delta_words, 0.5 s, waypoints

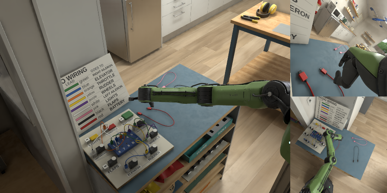R 5 1003 1100, 19 97 15, 18 -18 97, 7, tips 17 31 107, 18 63 108, 6 43 74, -10 40 66. Base. Camera 1941, -3 66 75, 100 4 0

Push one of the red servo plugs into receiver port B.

R left 19 down 61 away 7 tipnear 6 cw 3 tipleft 6 open 1t500500500i500500500m500500500r500500500 B500500500
